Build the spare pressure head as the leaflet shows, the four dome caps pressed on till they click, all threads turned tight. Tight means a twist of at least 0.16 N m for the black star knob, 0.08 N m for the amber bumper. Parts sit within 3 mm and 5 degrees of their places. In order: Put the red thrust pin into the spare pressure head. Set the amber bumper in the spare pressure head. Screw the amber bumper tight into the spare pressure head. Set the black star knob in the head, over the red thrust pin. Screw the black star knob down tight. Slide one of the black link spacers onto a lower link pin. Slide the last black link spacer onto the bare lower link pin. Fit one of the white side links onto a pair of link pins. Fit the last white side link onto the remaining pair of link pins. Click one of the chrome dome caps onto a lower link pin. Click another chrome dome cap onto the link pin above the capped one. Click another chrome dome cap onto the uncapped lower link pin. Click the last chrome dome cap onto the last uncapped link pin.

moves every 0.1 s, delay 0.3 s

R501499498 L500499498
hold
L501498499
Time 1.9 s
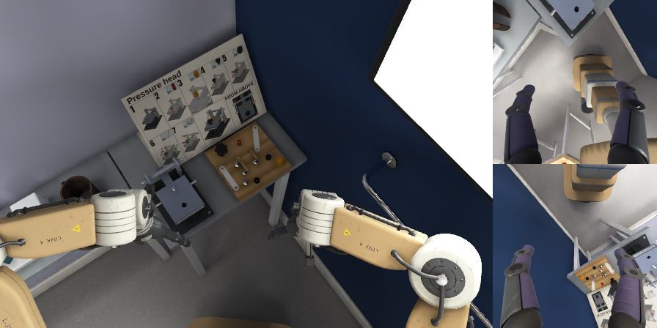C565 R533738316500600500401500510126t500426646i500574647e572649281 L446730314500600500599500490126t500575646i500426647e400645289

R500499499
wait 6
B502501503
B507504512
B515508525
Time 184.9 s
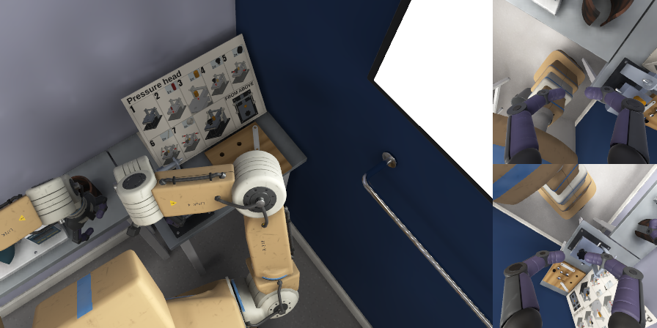C565 R454733330502600496410503543028t500478630i500522631e511663322 L405760335500600500543500590027t500522630i500479631e370686297

B502461454
B502474469
hold
B500498497
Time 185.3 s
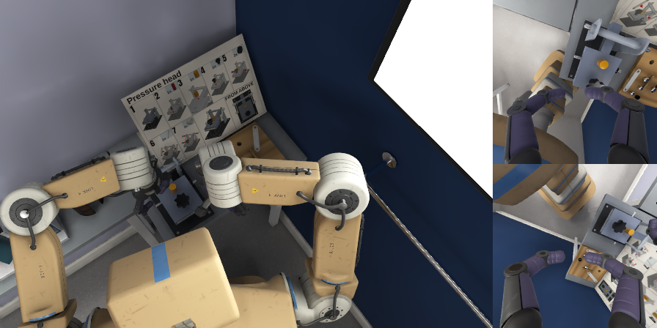C565 R490734337500600496419502559028t500478630i500522631e543663318 L443760351499600500559500580027t500522630i500479631e399686320

B500499499
B500498498
B501497497
R503499499 B501496495
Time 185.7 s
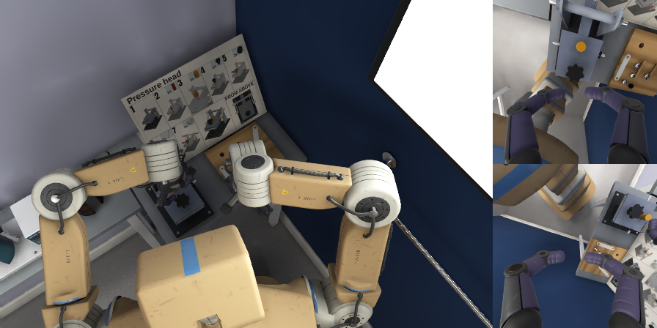C565 R500734337500600496423502564028t500478630i500522631e551663316 L454760354500600500564500577027t500522630i500479631e408686326

B501495494
B500494493
B500493492
B501493491
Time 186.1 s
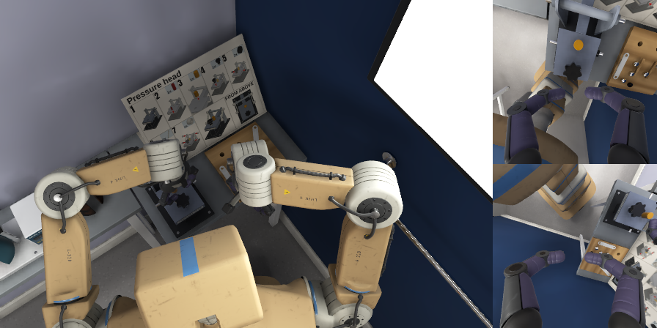C565 R502734338500600496424502564028t500478630i500522631e554663316 L456760355500600500565500576027t500522630i500479631e411686327

B501492490
B501491489
B501491489
B501490488
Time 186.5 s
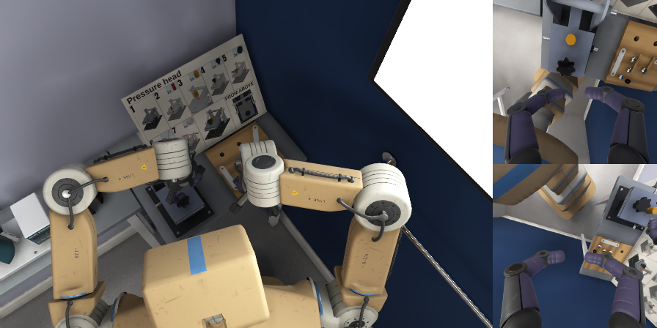C565 R506733337500600496425502566028t500478630i500522631e558663314 L461760356500600500566500575027t500522630i500479631e415686329

B501490488
B501489487
B501489487
B501489487
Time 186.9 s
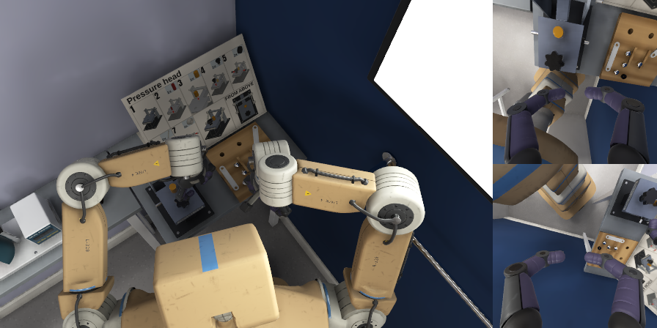C565 R513734338500600496427503569028t500478630i500522631e563663313 L468760357500600500569500573027t500522630i500479631e421686332

B502489487
B502489487
B501489487
B501489487
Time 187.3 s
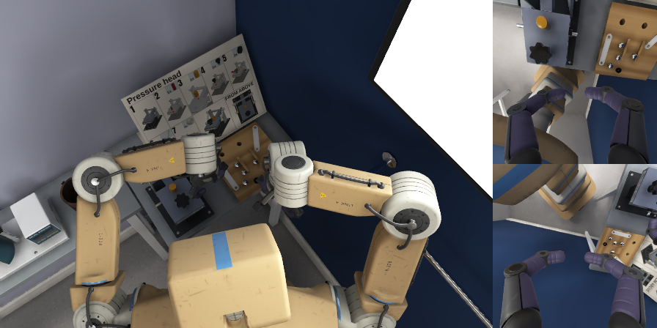C565 R520734337500600496430502571028t500478630i500522631e570663310 L476760359500600500571500570027t500522630i500479631e428686335

B501490487
B501490487
B501490488
B501491489
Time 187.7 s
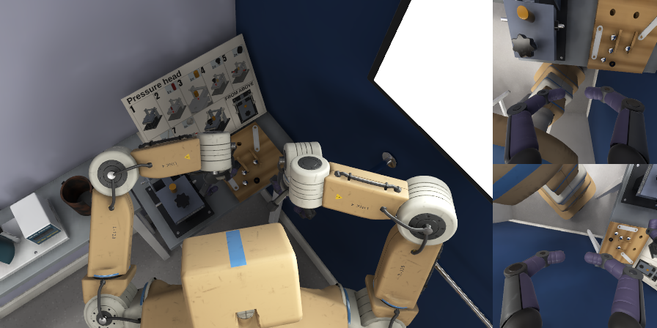C565 R527734337499600496433502574028t500478630i500522631e576663308 L484760360500600500574500567027t500522630i500479631e435686338

B501491490
B501492491
B501493491
B500494492
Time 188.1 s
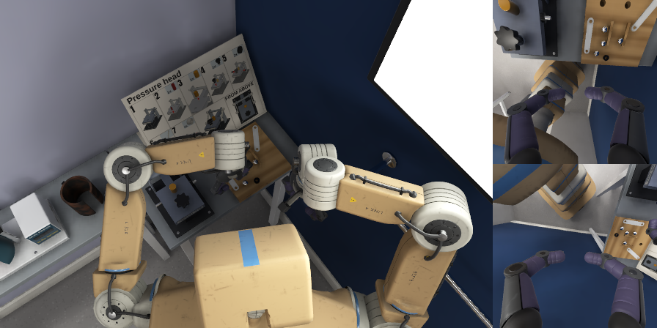C565 R534734336499600496435502576028t500478630i500522631e581663305 L491760361500600500576500564027t500522630i500479631e442686341

B500494494
B501495494
B501496495
B500497496
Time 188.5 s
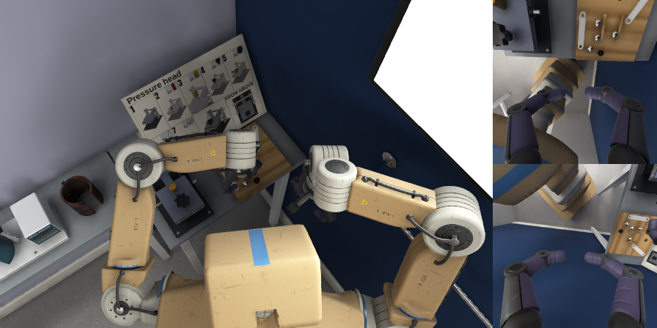C565 R539734335499600496437502578028t500478630i500522631e585663303 L497760361500600500578500562027t500522630i500479631e447686342

hold
B500499499
hold
hold
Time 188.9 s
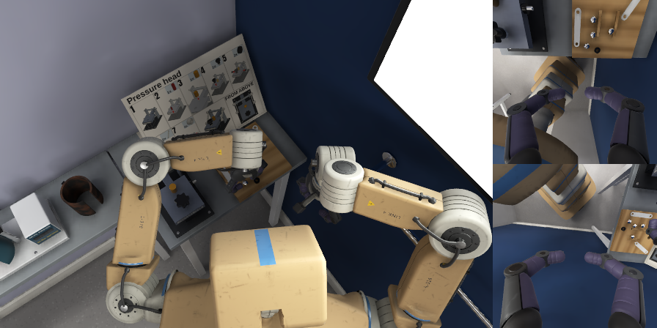C565 R542734335499600496439502579028t500478630i500522631e588663302 L500760361500600500579500561027t500522630i500479631e450686343

hold
hold
hold
hold
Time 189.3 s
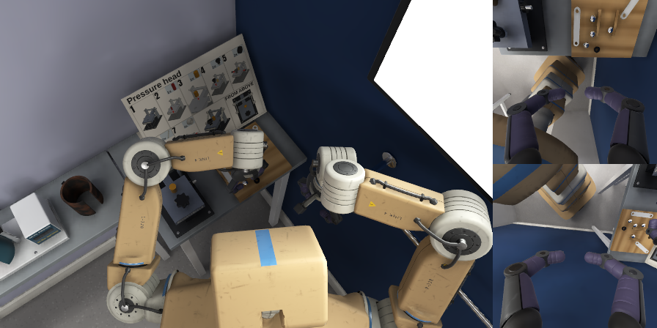C565 R542734334499600496439502579028t500478630i500522631e588663302 L501760361500600500579500561027t500522630i500479631e450686343

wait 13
L505511500500498500500e506503501
L511525504500495500500e512506501
L514539513501484500500e520512503
L513545524502473500500e523523508
L510544531502464500500e522532511
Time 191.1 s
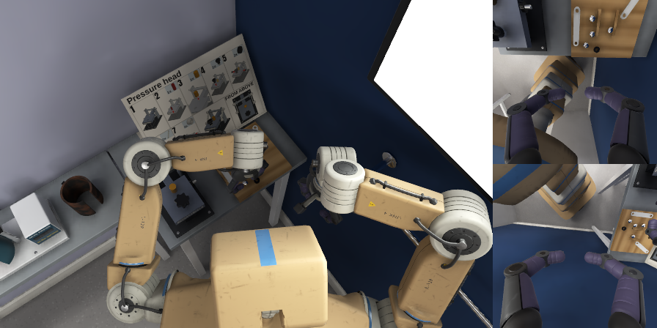C565 R542733334499600496439502579028t500478630i500522631e588663302 L501762361500600500579500562027t500522630i500479631e451686343

L505537533501459499500
L501532532501457499500
L499529528501459499500
L500523517500469499500
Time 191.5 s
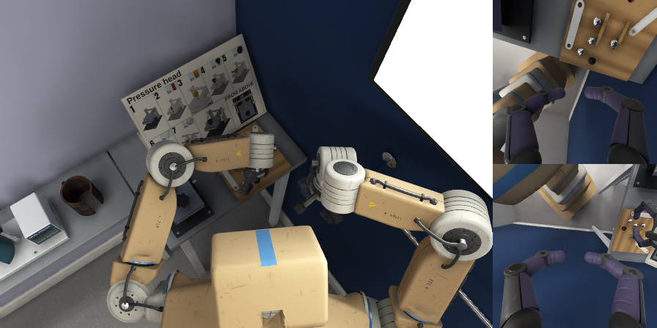C565 R542734334499600496439502579028t500478630i500522631e588663302 L507780370499600501553500585027t500522630i500479631e460695346

L501518506500480499500
L500510500501491499500
hold
hold
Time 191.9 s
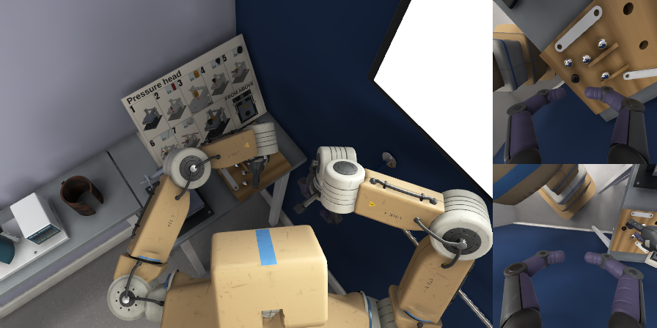C565 R542734334499600496439502579028t500478630i500522631e588663302 L508793382499600499500501600027t500522630i500479631e467708349

hold
hold
hold
L500498499
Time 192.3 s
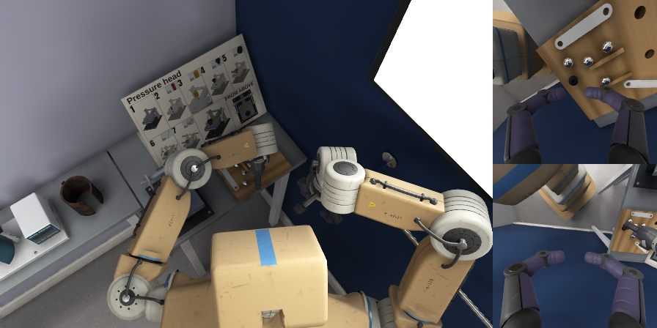C565 R542733334499600496439502579028t500478630i500522631e588663302 L508795382500600500492500600027t500522630i500479631e466710349

hold
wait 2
L500506497
L501513496
L501519495
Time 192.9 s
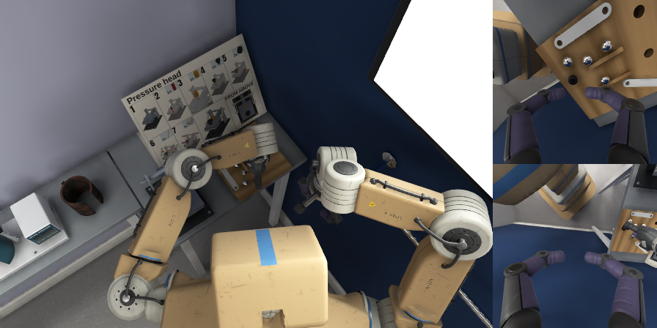C565 R542734334499600496439502579028t500478630i500522631e588663302 L508795382500600500492500600027t500522630i500479631e467710349

L501520496
L500517497
L500512498
L499506498
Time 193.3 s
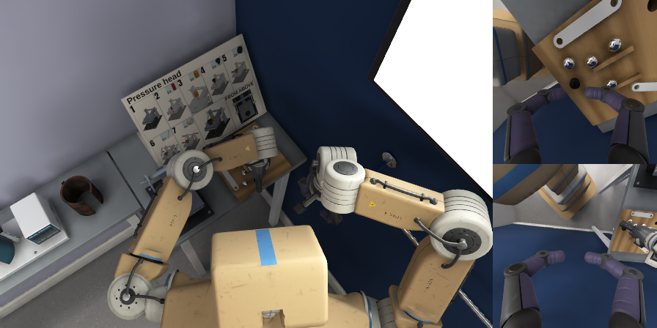C565 R542734334499600496439502579028t500478630i500522631e588663302 L509802381500600500492500600027t500522630i500479631e467714350

hold
hold
L499498499
Lt500496500i500505500
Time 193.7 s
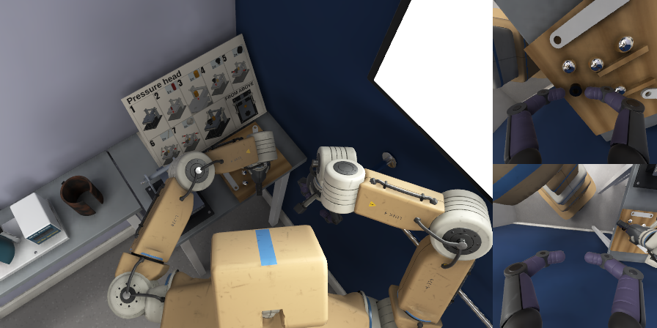C565 R542734334499600496439502579028t500478630i500522631e588663302 L509806381500600500492500600027t500522630i500479631e468717350

hold
Li500506500
Lt500497500i500506500
Lt500497500i500506500
Lt500497500i500506500
Lt500501499i500502498
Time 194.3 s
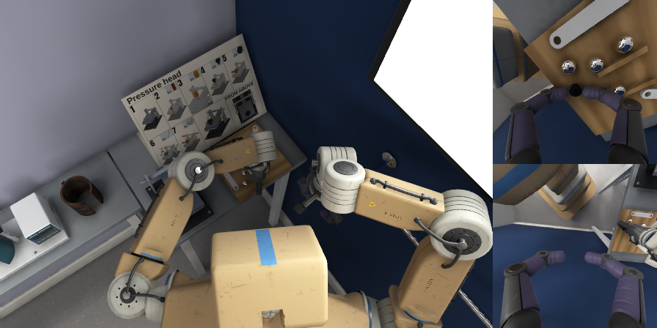C565 R542734334499600496439502579028t500478630i500522631e588663302 L509806381500600500492500600019t500519630i500483631e467717350

Lt500498498i500505497
L499498499
L499492499t500496499i500505498
L499484498
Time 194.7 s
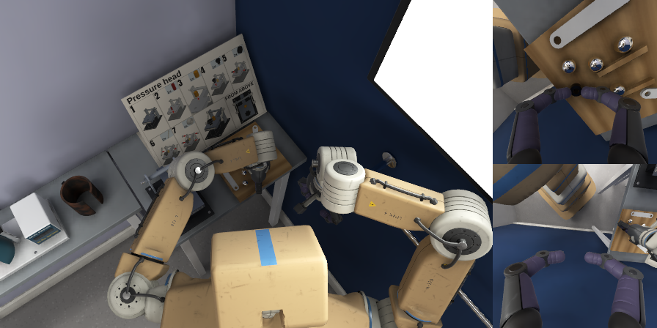C565 R542733334499600496439502579028t500478630i500522631e588663302 L509806381500600500492500600013t500517630i500487631e467717350

L498470494499499499500t500495498i500506497
L497456490499497497500t500495497i500507496e485469499
L491447485497493493500t500494497i500508496e466462501
L485445480494488488500i500509496e447465502
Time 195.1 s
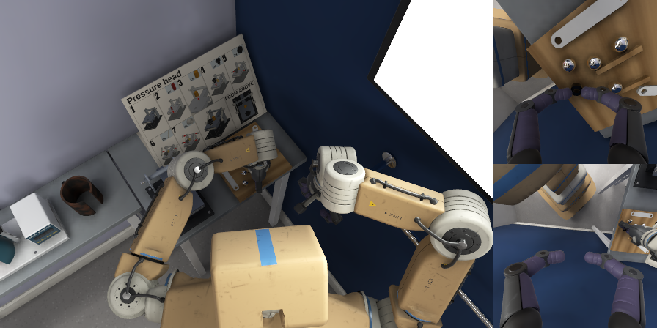C565 R542734334499600496439502579028t500478630i500522631e588663302 L509803381500600500492500600012t500517630i500488630e467715350

L477448476489482482500e427477502
L471451474484477478500
L466460474478473478500
L465469476474472480500
